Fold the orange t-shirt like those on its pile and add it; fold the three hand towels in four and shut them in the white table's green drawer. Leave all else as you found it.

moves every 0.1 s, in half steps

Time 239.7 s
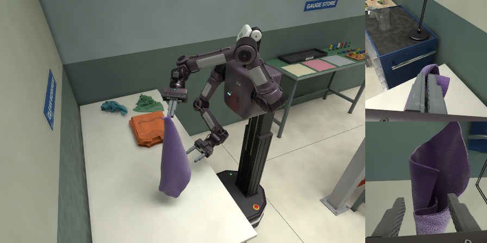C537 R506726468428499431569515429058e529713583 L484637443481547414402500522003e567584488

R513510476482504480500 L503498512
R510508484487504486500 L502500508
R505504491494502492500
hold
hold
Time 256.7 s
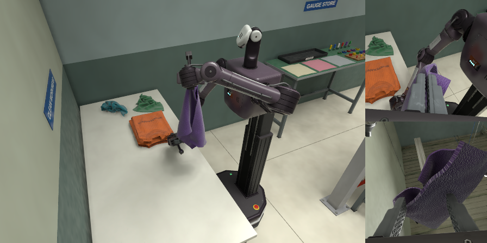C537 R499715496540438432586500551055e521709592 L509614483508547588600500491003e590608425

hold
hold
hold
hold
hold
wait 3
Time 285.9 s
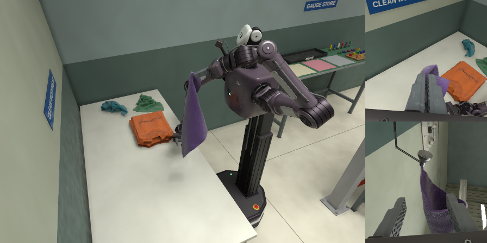C537 R495729501508469405600500509055e513695619 L512604471418547533538500593003e619618418

hold
hold
hold
hold
hold
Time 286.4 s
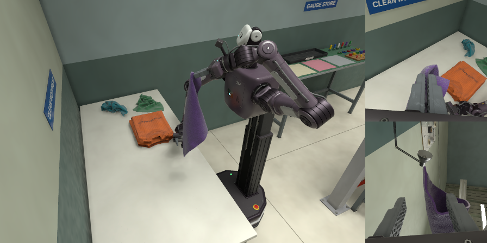C537 R495729501508469405600500509055e513695619 L512604471418547533538500593003e619618418

hold
hold
R503498501
hold
hold
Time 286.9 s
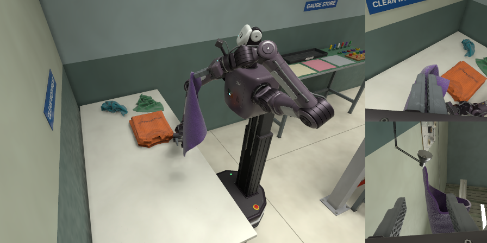C537 R495729501508469405600500509055e513695619 L512604471418547533538500593003e619618418

hold
hold
hold
hold
hold
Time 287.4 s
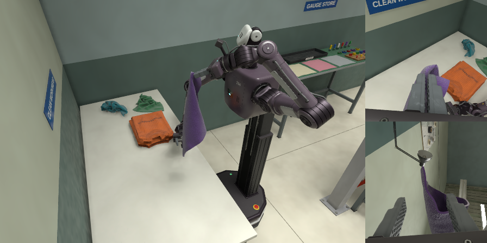C537 R495729501508469405600500509055e513695619 L512604471418547533538500593003e619618418

hold
hold
hold
hold
hold
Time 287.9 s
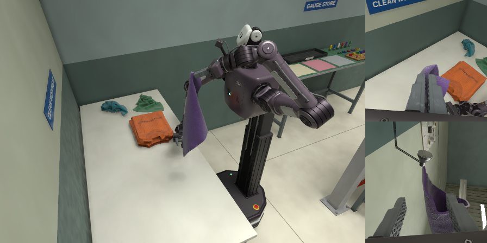C537 R495729501508469405600500509055e513695619 L512604471418547533538500593003e619618418

hold
hold
hold
hold
hold
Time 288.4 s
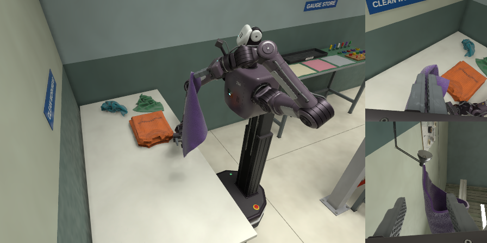C537 R495729501508469405600500509055e513695619 L512604471418547533538500593003e619618418

hold
hold
hold
hold
hold
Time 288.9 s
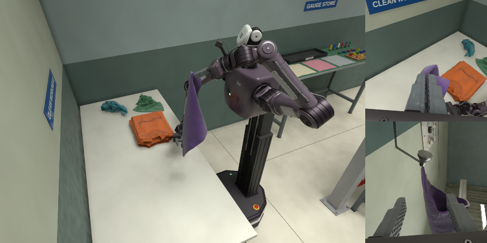C537 R495729501508469405600500509055e513695619 L512604471418547533538500593003e619618418

hold
hold
hold
hold
hold
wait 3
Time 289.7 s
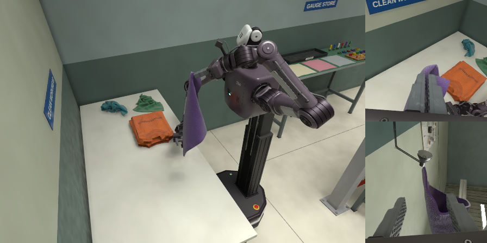C537 R495729501508469405600500509055e513695619 L512604471418547533538500593003e619618418

hold
hold
hold
hold
hold
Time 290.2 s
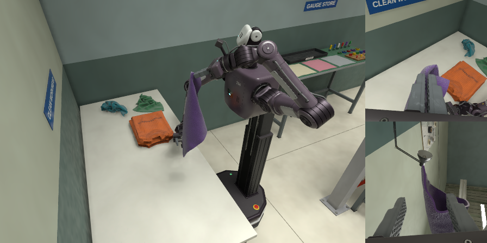C537 R495729501508469405600500509055e513695619 L512604471418547533538500593003e619618418

hold
hold
hold
hold
hold
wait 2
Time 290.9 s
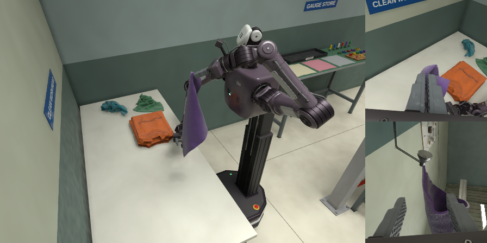C537 R495729501508469405600500509055e513695619 L512604471418547533538500593003e619618418

hold
hold
hold
hold
hold
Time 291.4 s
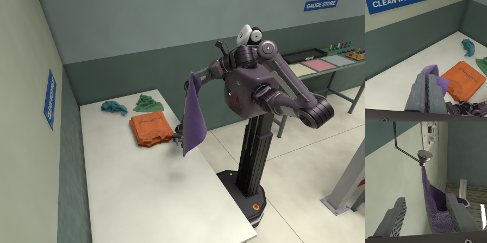C537 R495729501508469405600500509055e513695619 L512604471418547533538500593003e619618418

hold
hold
hold
hold
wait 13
R502498490
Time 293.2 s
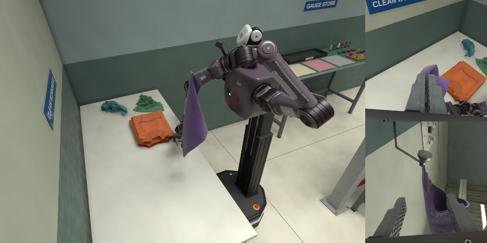C537 R495729501508469405600500509055e513695619 L512604471418547533538500593003e619618418

R503496479497502499500
R503494463496502500500
R503494454494500501500
R505492449491500500500
R506492451493500499500
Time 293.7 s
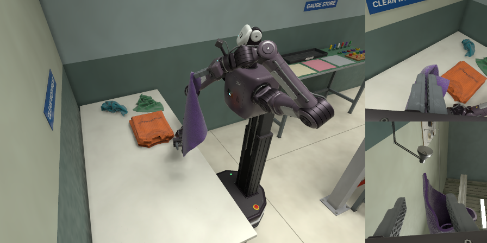C537 R496727488508463407600500508055e514700610 L512604471418548533538500593003e619618418

R507490453493502499500
R505488454490502498500
R505488454493500499500
R504486452496500500496e499506450
R505482454
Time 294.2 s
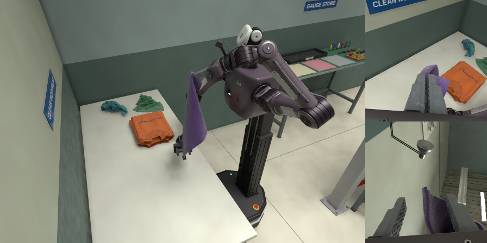C537 R497724475507458410600500508055e515704597 L512604471418547533538500593003e619618418

R504478456500500500495
R504480467
R504482480
R504490494
L503498505
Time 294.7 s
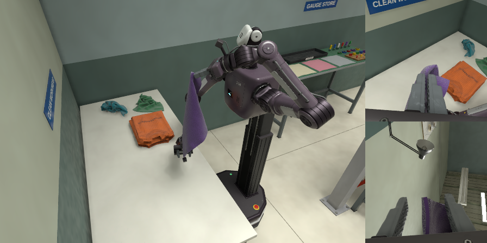C537 R497720468507458410600500508050e514704592 L512604471418547533538500593003e619618418

hold
hold
R501498502500500500492
hold
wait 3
R502498504500500500492
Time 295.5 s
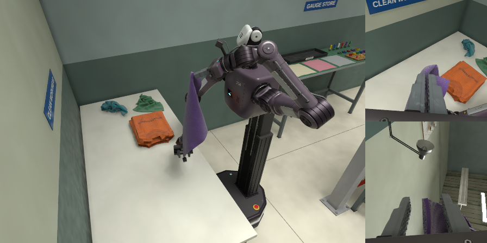C537 R497720468507458409600500508042e514703592 L512604471418547533538500593003e619618418

hold
R502498504500500500492
hold
R501498502498500501492
hold
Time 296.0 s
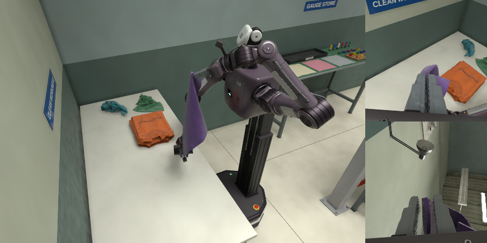C537 R497720468507458410600500508018e514704592 L512604471418547533538500593003e619618418

R502498504500500500492
R502498504
R502498504500500500496
hold
R501498502500500500497
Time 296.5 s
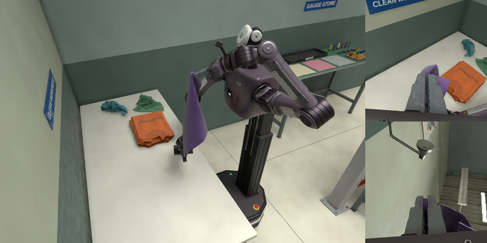C537 R497720468507458409600500508004e514703592 L512604471418547533538500593003e619618418

hold
hold
hold
hold
hold
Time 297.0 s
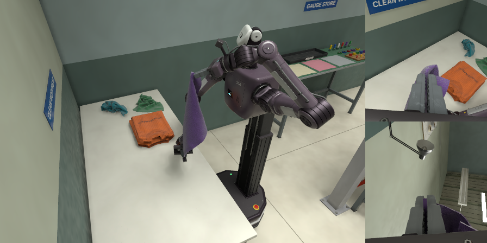C537 R497720468507458409600500507003e514703592 L512604471418547533538500593003e619618418

hold
hold
R502498504
R501498506 L502500499
R492500517507500501500 L506508489
R486502531514498502500 L508516474499502498500
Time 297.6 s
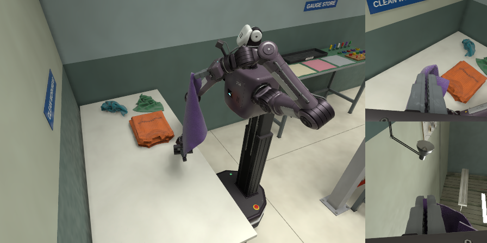C537 R497720469507460409600500508003e513702594 L512604469418547533538500593003e620619418

R477502544520498504500 L512526459498504496500
R472504553524498504500 L513532448498504496500
R470504554526498503500 L512538446498502496500
R472504553526496503500 L512540446498502496500
R474504552527496505500e472436549 L510542447496502497500
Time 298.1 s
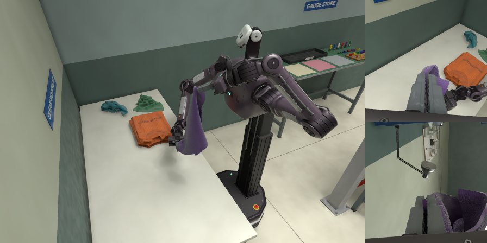C537 R489722482509482402600501509003e505689611 L515614455421550535541500591003e625629416

R473502550527496505500 L511544448496502497500
R473498550527498505500 L509546449498504496500
R475494549527498505500 L509550449498504496500
R476490547526496503500 L508552452498502496500
R477488544526496503500 L507554455498502496500
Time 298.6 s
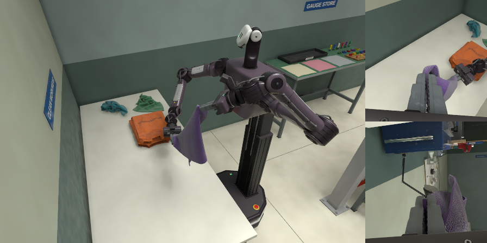C537 R481721495512507401599502512003e501672623 L517628440424553537544500590003e629638415

R478484543527496505500 L506558455497502495500
R479482541527496505500 L504558456496502497500
R482482537526496503500 L503558459496504497500
R483480534526498503500e497448512 L505562463498504496500
R483478534526498503500e498450510 L503562463498502496500
